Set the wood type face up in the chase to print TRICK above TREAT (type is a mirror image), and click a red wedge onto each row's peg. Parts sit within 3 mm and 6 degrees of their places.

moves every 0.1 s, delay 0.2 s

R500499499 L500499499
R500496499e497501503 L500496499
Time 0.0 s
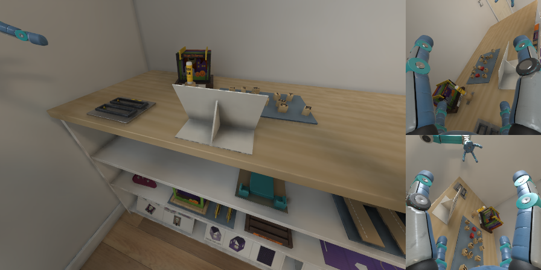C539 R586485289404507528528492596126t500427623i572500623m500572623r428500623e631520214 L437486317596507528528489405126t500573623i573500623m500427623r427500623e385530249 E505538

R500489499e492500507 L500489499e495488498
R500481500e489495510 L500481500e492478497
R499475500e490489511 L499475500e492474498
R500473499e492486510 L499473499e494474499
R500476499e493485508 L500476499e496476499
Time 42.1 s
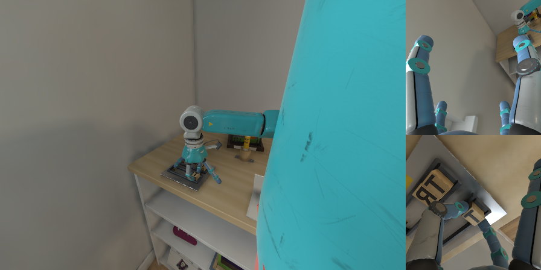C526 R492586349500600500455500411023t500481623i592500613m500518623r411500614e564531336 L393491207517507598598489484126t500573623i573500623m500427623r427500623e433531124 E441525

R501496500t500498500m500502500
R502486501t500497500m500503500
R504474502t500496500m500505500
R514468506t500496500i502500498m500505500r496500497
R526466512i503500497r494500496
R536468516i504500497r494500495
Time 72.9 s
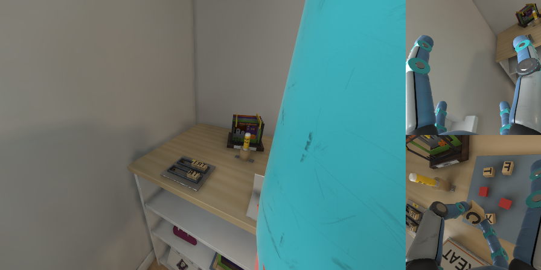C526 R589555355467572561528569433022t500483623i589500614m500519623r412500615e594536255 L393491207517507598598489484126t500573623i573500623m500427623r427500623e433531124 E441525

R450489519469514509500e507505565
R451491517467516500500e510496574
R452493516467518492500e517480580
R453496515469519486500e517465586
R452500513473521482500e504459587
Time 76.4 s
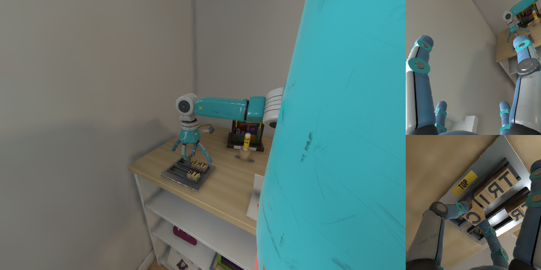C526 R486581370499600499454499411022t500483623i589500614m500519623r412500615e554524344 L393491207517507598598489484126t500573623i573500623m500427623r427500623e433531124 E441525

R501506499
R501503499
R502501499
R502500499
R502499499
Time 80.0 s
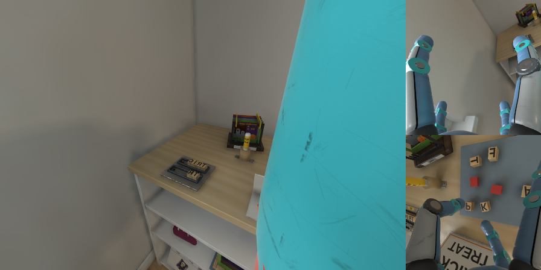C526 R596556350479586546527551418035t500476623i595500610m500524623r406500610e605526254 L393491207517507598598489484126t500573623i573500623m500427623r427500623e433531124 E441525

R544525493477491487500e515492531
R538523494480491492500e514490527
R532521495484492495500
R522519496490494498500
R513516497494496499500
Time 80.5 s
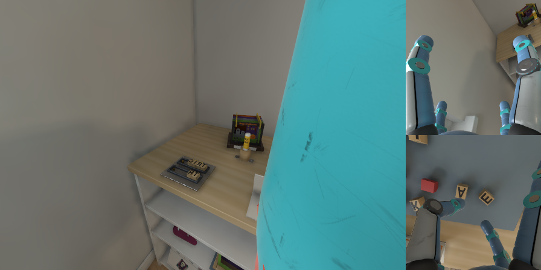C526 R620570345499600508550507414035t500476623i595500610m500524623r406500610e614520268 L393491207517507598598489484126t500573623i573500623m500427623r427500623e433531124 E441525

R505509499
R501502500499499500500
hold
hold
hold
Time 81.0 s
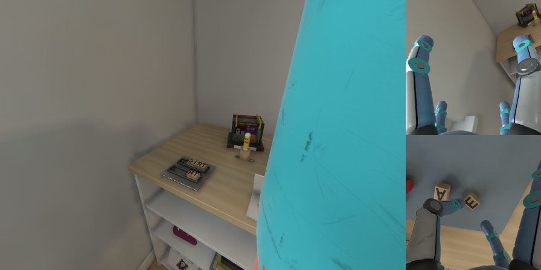C526 R625576344500600499555499416035t500476623i595500610m500524623r406500610e616519274 L393491207517507598598489484126t500573623i573500623m500427623r427500623e433531124 E441525

hold
R499499500
hold
hold
R500499501
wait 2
R499506500
R498513501501499500500
R498517501
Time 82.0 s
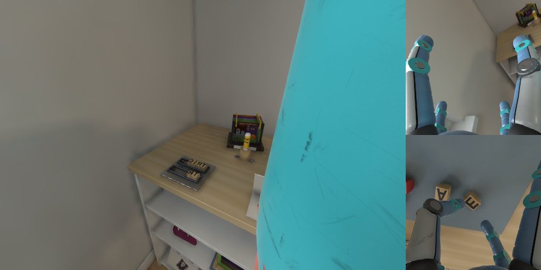C526 R625576345500600500555500416035t500476623i595500610m500524623r406500610e616519274 L393491207517507598598489484126t500573623i573500623m500427623r427500623e433531124 E441525

R499517500
R500514500
R500510500
hold
R500501499
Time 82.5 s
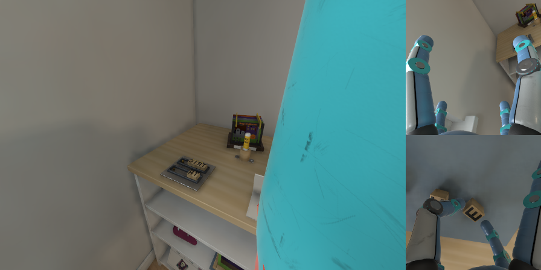C526 R625584345500600500555500417035t500476623i595500610m500524623r406500610e614522274 L393491207517507598598489484126t500573623i573500623m500427623r427500623e433531124 E441525

hold
hold
Rt500504500i501500499m500497500r498500498
Rt500505500m500496500
Rt500505500m500496500
Rt500505500i502500498m500496500
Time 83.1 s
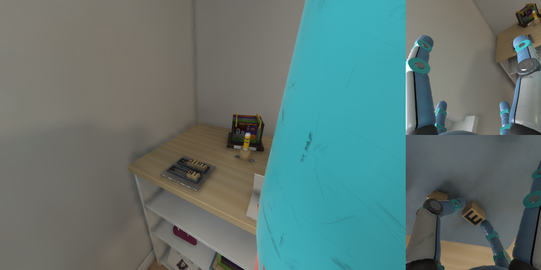C526 R624586345500600500555500417034t500476623i595500610m500524623r406500610e614522274 L393491207517507598598489484126t500573623i573500623m500427623r427500623e433531124 E441525

Rt500505500m500496500
Rt500505500m500496500
Rt500502499m500498499
Rt500502498i500500499m500496498r500500499
R500497500i499500501r501500501
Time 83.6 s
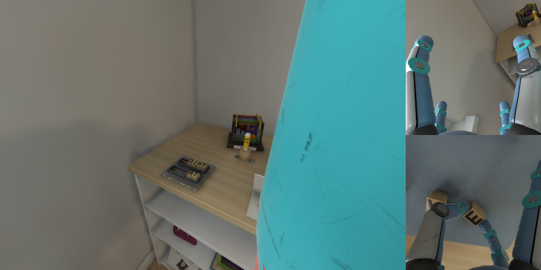C526 R624585345500600501555500417023t500483624i594500611m500520624r406500611e614522274 L393491207517507598598489484126t500573623i573500623m500427623r427500623e433531124 E441525

R499486501t500504498m500494498e501498499
R496474502t500504499e504495499
R485467506e505493502
R474464511i499500500r501500500e505494508
R465464516e503497515
R459467518e500501521
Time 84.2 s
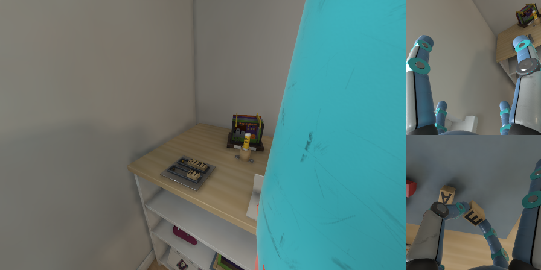C526 R622576346500600501555500417022t500483623i593500612m500519623r407500612e615520274 L393491207517507598598489484126t500573623i573500623m500427623r427500623e433531124 E441525

R456470519i497500502r503500502e498502526
R455472519e501496529
R454474518e508483532
R452477516501499501500e507482533
R450481513504493503500e501491527
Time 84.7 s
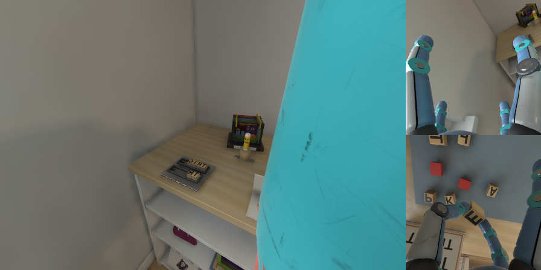C526 R600560355500600501555500417022t500483623i589500614m500519623r411500614e616519286 L393491207516507598598489484126t500573623i573500623m500427623r427500623e433531124 E441525

R449484512508485506500e500492520
R451488509514479511500e500498503
R453492506519475516500
R454495504522474520500
R454497504522474521500
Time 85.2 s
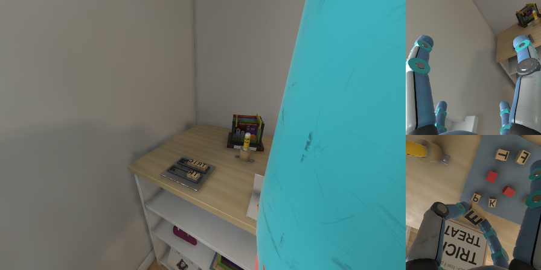C526 R573551362490599511570515430022t500483623i588500614m500519623r412500614e617513298 L393491207517507598598489484126t500573623i573500623m500427623r427500623e433531124 E441525

R452500504521474520500
R450503503519473519500
R447505502517473515500
R447507501515473509500
R446510499512473502500e480515526
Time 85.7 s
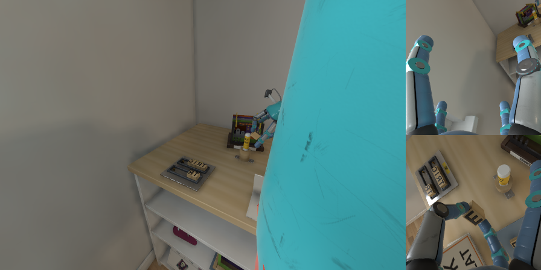C526 R545550364446578530578560483022t500483623i588500614m500519623r412500615e611525289 L393491207517507598598489484126t500573623i573500623m500427623r427500623e433531124 E441525

R446513497509473494500e480510538
R447516495507474486500e478502550
R449518493506474479500e473496559
R452519492506474474500e465492564
R456520491506475472500e455491563
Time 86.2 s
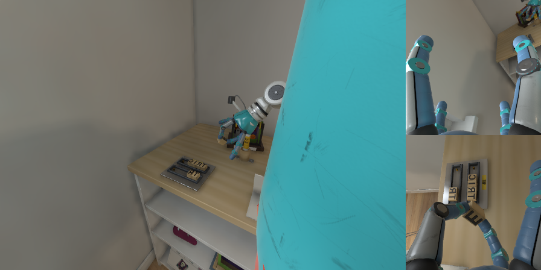C526 R516556362435575514574558534022t500483623i588500615m500519623r412500615e600531305 L393491207516507598598489484126t500573623i573500623m500427623r427500623e433531124 E441525

R459520491505476471500e445491556
R461520492504477472500e436493547
R465519493503478476500e438495534
R470518493501480480500e445498521
R479516494500484486500
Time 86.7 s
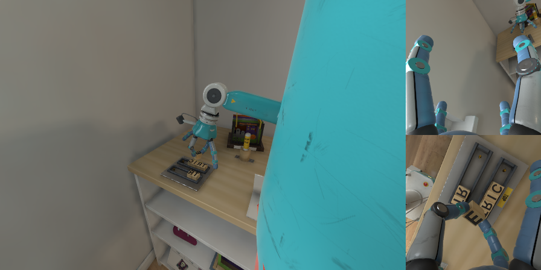C526 R493569357477597501567515572022t500483623i588500615m500519623r412500615e573527336 L393491207516507598598489484126t500573623i573500623m500427623r427500623e433531124 E441525

R488514496500488492500
R495508497500493497500
hold
hold
hold
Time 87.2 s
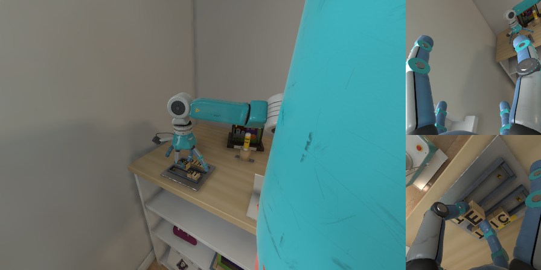C526 R483577354500600500547500588022t500483623i588500615m500519623r412500615e554527342 L393491207516507598598489484126t500573623i573500623m500427623r427500623e433531124 E441525

R501499500
hold
hold
R501499500
hold
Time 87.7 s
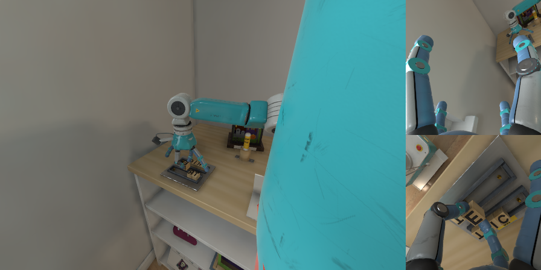C526 R483577354500600500547501588022t500483623i588500615m500519623r412500615e554527342 L393491207517507598598489484126t500573623i573500623m500427623r427500623e433531124 E441525

hold
R501503499
R501508498501499500500
R500511498
R500512499
R500511500
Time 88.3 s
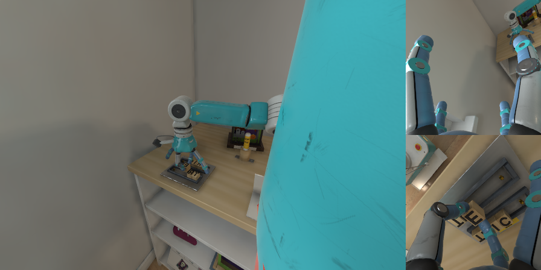C526 R483580354500600500546500589022t500483623i588500615m500519623r412500615e555527341 L393491207517507598598489484126t500573623i573500623m500427623r427500623e433531124 E441525

R501509500
R501506499
R502504499
hold
R502499499
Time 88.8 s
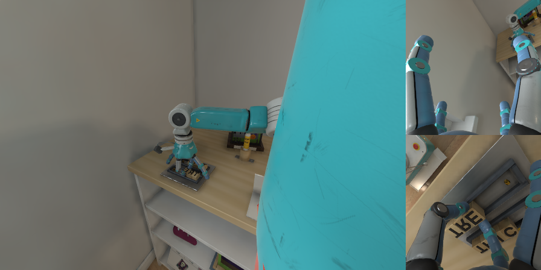C526 R483585354500600500546500589022t500483623i588500615m500519623r412500615e554529340 L393491207517507598598489484126t500573623i573500623m500427623r427500623e433531124 E441525

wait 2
Rt500503499m500496499
Rt500501500m500499500
Rt500499500m500501500
R501497499t500498500m500502500
R501486499t500496500m500503500
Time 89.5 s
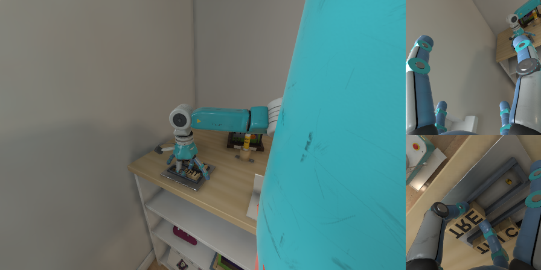C526 R484586353499600500546500589023t500483624i588500615m500520624r412500615e555529340 L393491207517507598598489484126t500573623i573500623m500427623r427500623e433531124 E441525

R500473500500500502500t500495500m500504500e504495504
R502462500500500507500t500494500i504500497r496500497e514493503
R508457500500500513500i506500496r494500496e528491502
R523459502500500519500i506500495r494500495e551489494
R536465503500500524500i504500497r496500497e569491480
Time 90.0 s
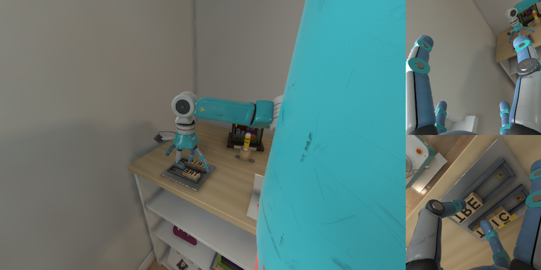C526 R485574353493600500546503589034t500476624i590500613m500524624r410500613e558527341 L393491207517507598598489484126t500573623i573500623m500427623r427500623e433531124 E441525

R546474503501500527500i502500498r498500498e577497460
R551482503503500528500i503500497r497500497e575500443
R554489504506501527500e568500431
R555493505509502525500e555499426
R556496506512503522500i502500498r498500498e540501424
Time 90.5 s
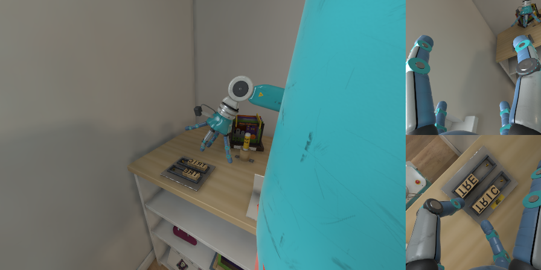C526 R505558356449586503541521589036t500475624i594500610m500525624r406500610e592524326 L393491207517507598598489484126t500573623i573500623m500427623r427500623e433531124 E441525

R556498506515504518500e524504425
R555500505516506512500e514502432
R555501504517507507500
R554501503516507501500i502500498r498500498
R553501502514508495500
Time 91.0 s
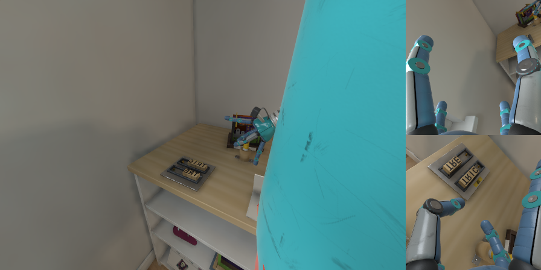C526 R534556360426561526542512590036t500475624i594500611m500525624r406500611e612524288 L393491207517507598598489484126t500573623i573500623m500427623r427500623e433531124 E441525

R553502502512508488500
R552502501508508483500i502500498r498500498e503491474
R552503500503507480500e496502479
R552504498498507477500e495504487
R551506497493506475500i502500498r498500498e498503497
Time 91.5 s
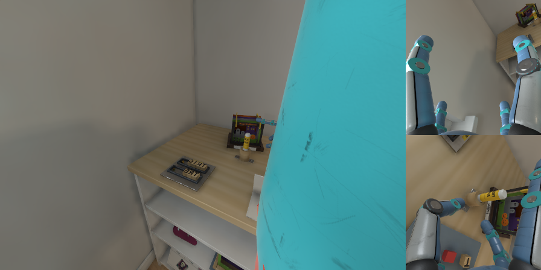C526 R563557362442565549553484583036t500475624i593500612m500525624r407500612e615519268 L393491207517507598598489484126t500573623i573500623m500427623r427500623e433531124 E441525

R550508495488505475500e500502507
R549511492483503477500i504500496r496500496e506496515
R548514489479502479500e507494520
R546517487478501483500e509491522
R542518487478501487500e511487523
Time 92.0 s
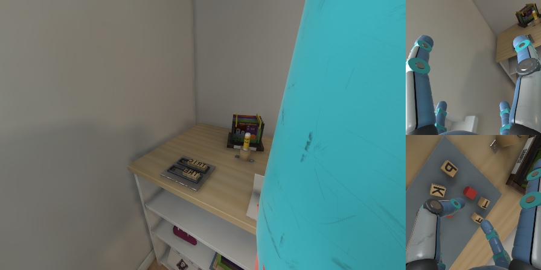C526 R592563359481591537550477584036t500475624i592500613m500525624r409500613e615519268 L393491207517507598598489484126t500573623i573500623m500427623r427500623e433531124 E441525

R537517487480501491500e510487520
R531515490485500495500e506491516
R521515493490500497500
R511514496494500498500
R504509498
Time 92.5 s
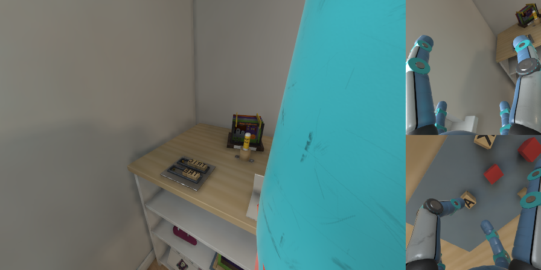C526 R612573352499600504548497588036t500475624i592500612m500525624r408500612e619514278 L393491207517507598598489484126t500573623i573500623m500427623r427500623e433531124 E441525

R501502499499500500500
hold
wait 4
R499499501
hold
hold
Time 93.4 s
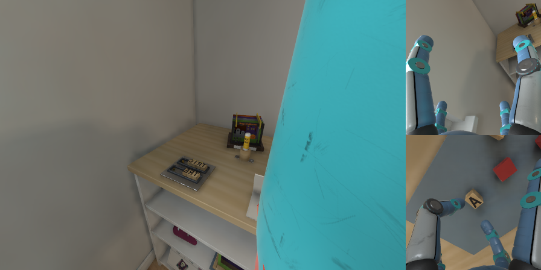C526 R614576351500600500548500588036t500475624i592500612m500525624r408500612e620514280 L393491207517507598598489484126t500573623i573500623m500427623r427500623e433531124 E441525

hold
R499506499
R498513500
R498517500
R499517500
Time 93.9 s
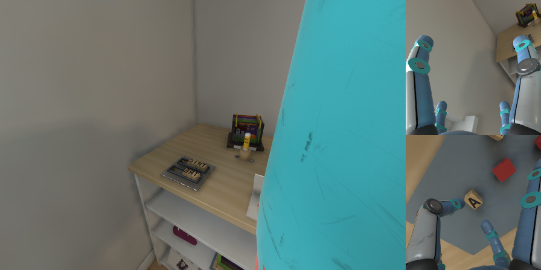C526 R613577351500600500548500588036t500475624i592500612m500525624r408500612e619514280 L393491207517507598598489484126t500573623i573500623m500427623r427500623e433531124 E441525

R500514500
R500510500e495507500
hold
hold
R500499500
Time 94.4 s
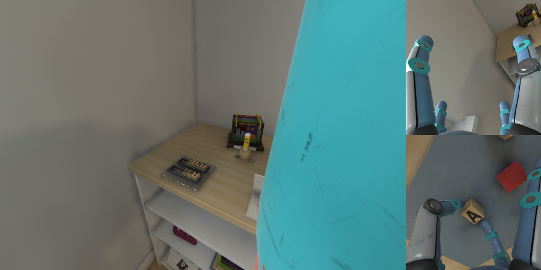C526 R613585351500600500548500588036t500475624i592500612m500525624r408500612e617518281 L393491207517507598598489484126t500573623i573500623m500427623r427500623e433531124 E441525

hold
Rt500505500m500495500
Rt500506500m500494500
Rt500506500m500494500
Rt500506499m500494499
Rt500506499m500494499
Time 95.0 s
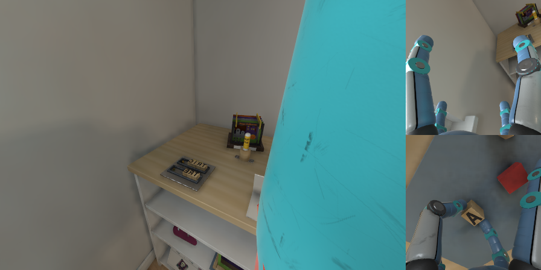C526 R613586351500600500548500588027t500480624i592500612m500521624r408500612e617518281 L393491207517507598598489484126t500573623i573500623m500427623r427500623e433531124 E441525

Rt500502499m500497499
R500497500t500503498i503500498m500494497r497500498
R499486500500501500500i501500499r499500499
R497474500500504500500
R487466500500513500500i499500501r501500501e503496498
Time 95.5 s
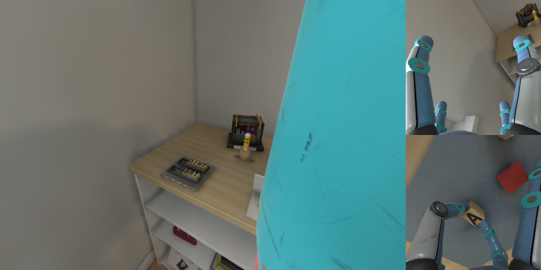C526 R613585351500600500548500588022t500482623i593500611m500518623r407500612e617518281 L393491207517507598598489484126t500573623i573500623m500427623r427500623e433531124 E441525

R475464501500523500500i497500502m500496499r503500502e499503500
R464465502500529500500e495508505
R459466503500531500500e492512511
R456468503500532500500i498500502m500495498r502500501e494508517
R454471503500533500500e500496523
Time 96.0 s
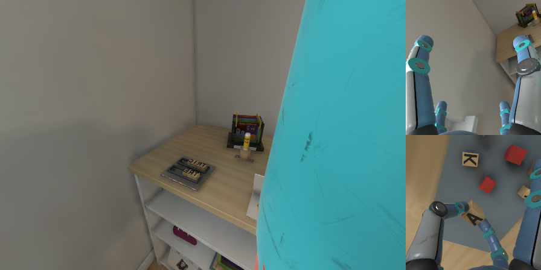C526 R601567352500600500576500565023t500482623i590500614m500518624r410500614e617517281 L393491207517507598598489484126t500573623i573500623m500427623r427500623e433531124 E441525

R452474503500533500500e504487528
R451477503500533500500i501500499e503485534
R449481503500533500500e501485539
R448484503500533500500e497484543
R447488503500533501500e492483546
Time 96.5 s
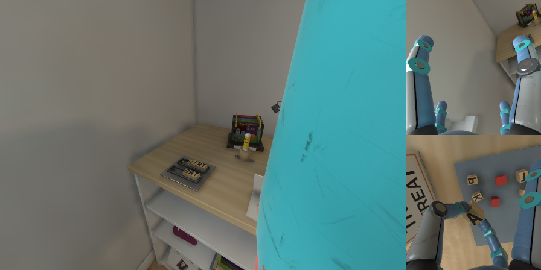C526 R575554353500600500599499511022t500482623i589500615m500518623r412500614e617515294 L393491207516507598598489484126t500573623i573500623m500427623r427500623e433531124 E441525

R446491503500533501500e487481549
R446494504501533500500e482480551
R446497504501533500500e476478552
R446501503500533501500e469485548
R447503503500534501500
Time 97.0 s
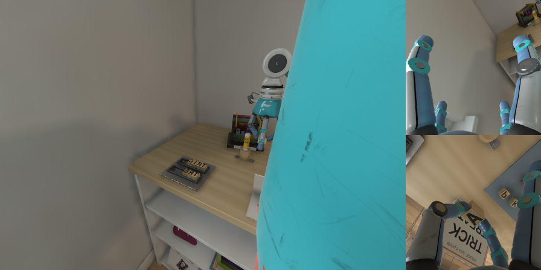C526 R546549354501600500588499453022t500482623i588500616m500518623r412500614e611505320 L393491207516507598598489484126t500573623i573500623m500427623r427500623e433531124 E441525

R447506503501534501500
R447510503501533501500e456512530
R448514503501533501500e454514525
R450517503500533500500e453524516
R451521502500532501500e453523512
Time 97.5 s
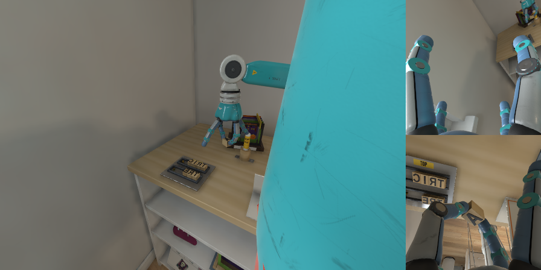C526 R517553355500600500545500411022t500482623i588500616m500518623r412500614e590505341 L393491207516507598598489484126t500573623i573500623m500427623r427500623e433531124 E441525

R453524502501532501500e454522506
R455525502501532500500
R458526501501531500500
R463525501501527501500
R470521501501523501500
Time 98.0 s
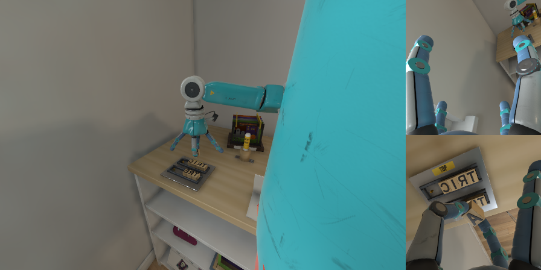C526 R491567356501600500487500401022t500482623i588500616m500518623r412500614e564518346 L393491207516507598598489484126t500573623i573500623m500427623r427500623e433531124 E441525

R481518501500518501500
R490516500500513501500
R496509500
R499502500501502500500
hold
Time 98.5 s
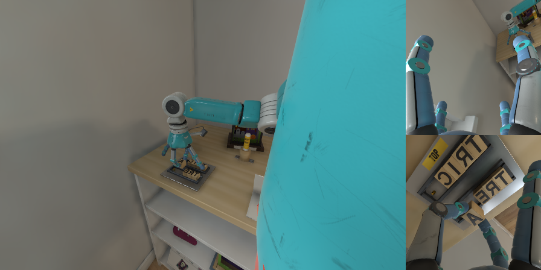C526 R479578356500600500453500411022t500482623i588500616m500518623r412500614e550527342 L393491207516507598598489484126t500573623i573500623m500427623r427500623e433531124 E441525

hold
hold
hold
hold
R502498499
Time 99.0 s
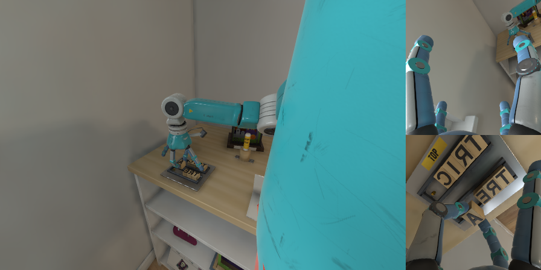C526 R479578356500600500453501412022t500482623i588500616m500518623r412500614e549527342 L393491207517507598598489484126t500573623i573500623m500427623r427500623e433531124 E441525

hold
hold
hold
R500503501498499502500
R500508501497498503500
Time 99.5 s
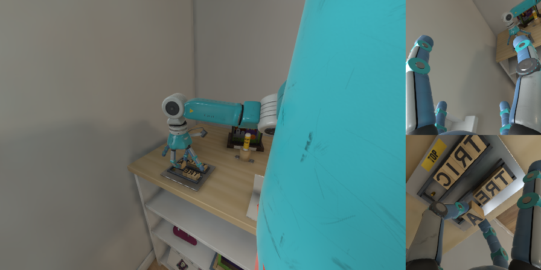C526 R479578356500600500453501412022t500482623i588500616m500518623r412500614e550527342 L393491207517507598598489484126t500573623i573500623m500427623r427500623e433531124 E441525

R500511501
R500512500
R500511499499500500500
R501509499
R501506499
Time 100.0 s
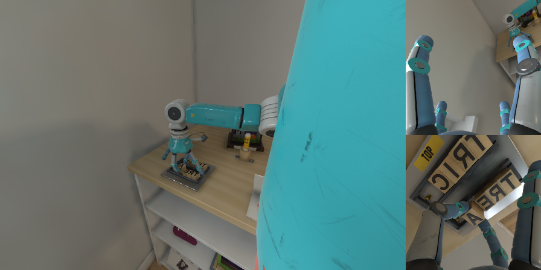C526 R479583357498600497455497411022t500482623i588500616m500518623r412500614e550528341 L393491207517507598598489484126t500573623i573500623m500427623r427500623e433531124 E441525

R501504499
R502501499
R502500499
R502499499
hold
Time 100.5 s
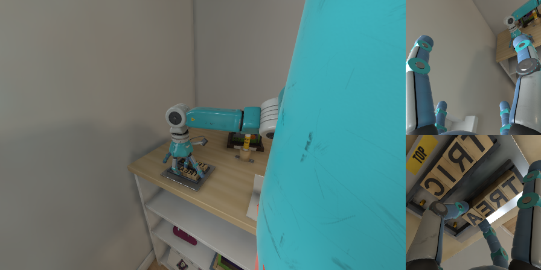C526 R479586356498600497454496411022t500482623i588500616m500518623r412500614e550529340 L393491207517507598598489484126t500573623i573500623m500427623r427500623e433531124 E441525

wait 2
Rt500501500i502500499m500497499
R500499500t500499500i501500500m500499500
Rt500498500m500502500
R500496500t500497500m500503500
R501485500500501500500t500496500m500504500
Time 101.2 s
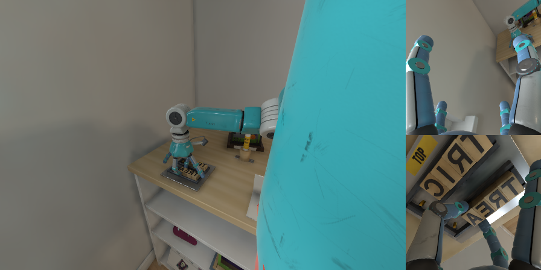C526 R480586356498600497454496411024t500481623i588500615m500518624r412500614e550529340 L393491207517507598598489484126t500573623i573500623m500427623r427500623e433531124 E441525

R504473499500503502500t500496500i503500498m500506500r498500499
R514466496500510509500t500497500i505500496m500504500r495500497
R526464493498517517500i504500497r494500496e551503488
R535465490495521523500i504500497r495500496e566506474
R541467488493523527500e573506460
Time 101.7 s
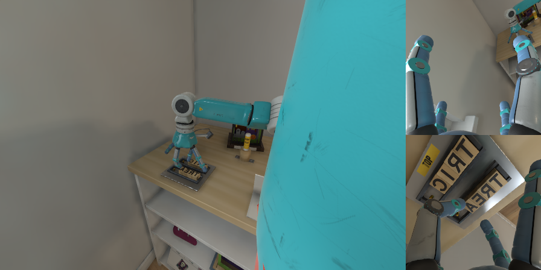C526 R483575355489599497446491416034t500476623i589500615m500524624r408500612e557527341 L393491207517507598598489484126t500573623i573500623m500427623r427500623e433531124 E441525

R545469489492523527500i504500497e570505450
R547471490490522523500i504500497r499500499e561504444
R549473492490522516500
R550476494491522509500i503500497r499500499
R551480497492522500500r498500498
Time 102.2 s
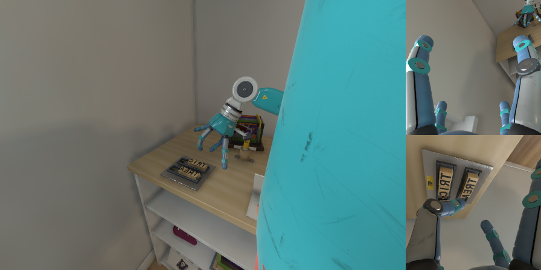C526 R505557350446584497429453448035t500476623i594500611m500525624r405500610e591530320 L393491207517507598598489484126t500573623i573500623m500427623r427500623e433531124 E441525

R552484501492522491500
R551488505491523482500
R551491508490523476500
R550495511489522473500
R549499513487521473500
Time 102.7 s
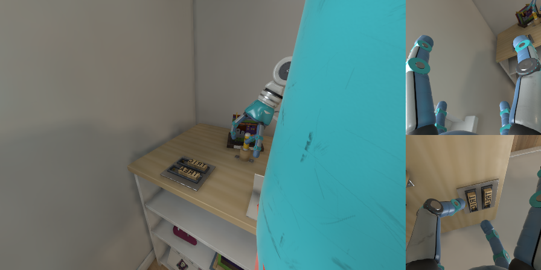C526 R533549351460591505409461489035t500476623i596500609m500525624r405500610e608522306 L393491207517507598598489484126t500573623i573500623m500427623r427500623e433531124 E441525

R549504516488519479500
R549509519490516485500e509476508
R548514521495509492500e513475500
R546517523e511485493
R543521525500500500500
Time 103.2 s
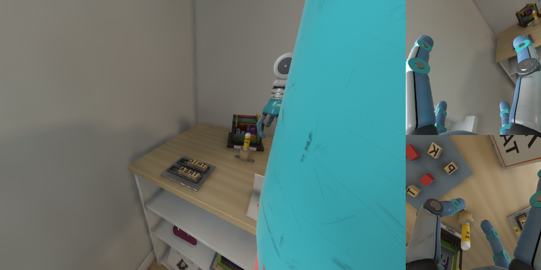C526 R561552360497600493403499526035t500476623i596500608m500525624r405500610e613509314 L393491207517507598598489484126t500573623i573500623m500427623r427500623e433531124 E441525

R539524527
R536527527
R534527526
R530525523
R524522519
